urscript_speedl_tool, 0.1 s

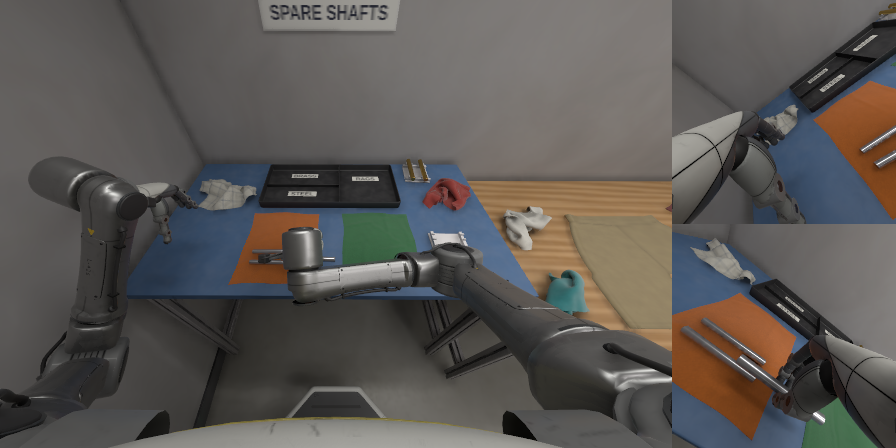R -80 559 363, 1 100 0, -1 0 100, 9, tips 17 39 133, 24 64 135, 6 63 135, -11 64 131. L -409 437 401, 0 100 0, 0 0 -100, 104, tips 9 10 133, 25 -112 135, 6 -113 135, -11 -113 131. Base. Head 0 48. Camera 629, 0 75 67, 100 0 0

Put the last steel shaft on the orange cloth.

speedl(in_tool([0.200, -0.039, 0.015, 0.01, 0.02, -0.04]), a=5) # right
rq_move(255) # right
set_thumb([0.000, 0.001, 0.009]) # right
set_index([0.000, 0.000, 0.000]) # right
set_middle([0.000, 0.000, 0.000]) # right
set_ring([0.000, 0.000, 0.000]) # right
speedl(in_tool([0.000, 0.000, 0.000, 0.00, 0.00, 0.00]), a=5) # left
rq_move(0) # left
set_thumb([0.000, 0.000, 0.000]) # left
set_index([0.000, 0.000, 0.000]) # left
set_middle([0.000, 0.000, 0.000]) # left
set_ring([0.000, 0.000, 0.000]) # left
set_base([0.000, 0.000, 0.00])
set_head([0.00, 0.00])
